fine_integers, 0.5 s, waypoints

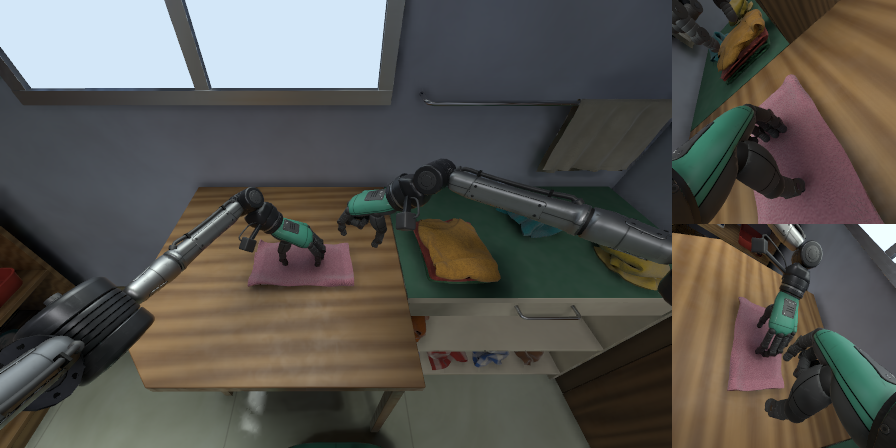R 517 -52 931, 3 6 -100, 41 91 7, 39, tips 14 10 124, 15 84 125, 7 43 74, -10 41 66, -22 39 60. L 547 92 803, 0 0 -100, -3 100 0, 69, tips 15 -5 125, 21 -89 125, 4 -89 125, -13 -90 121, -27 -89 109. Base. Head 0 41. Camera 109 0 1376, 71 0 -70, 0 -100 0
51735,-5217,93122,6568,30539,1056,3894,1443,975,12413,1488,8406,12503,651,4332,7425,-1027,4070,6572,-2157,3895,5958,54724,9239,80272,-402,31388,38,6919,1510,-495,12460,2084,-8914,12548,401,-8916,12524,-1261,-8973,12127,-2712,-8920,10871,0,0,0,-4,7225

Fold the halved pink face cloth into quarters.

51735,-5213,93121,6568,30539,1055,3923,1458,946,12413,1491,8427,12503,564,4334,7388,-1031,4076,6572,-2059,3915,5936,54685,9236,79553,-400,31394,38,6522,1525,-813,12456,2086,-8613,12549,402,-8661,12550,-1260,-8508,12126,-2706,-8719,10871,0,-7,1,-10,7225
